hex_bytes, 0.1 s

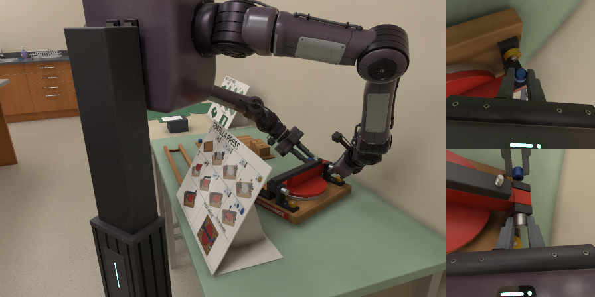R 375 490 1031, -19 62 76, 66 -50 56, 19. L 306 488 1111, 73 61 -31, 66 -50 56, 18. Base. Camera 1396, -1 37 93, 100 2 0

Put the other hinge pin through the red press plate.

800800800800800800FFF7E87FF81C800800800FFF800800800
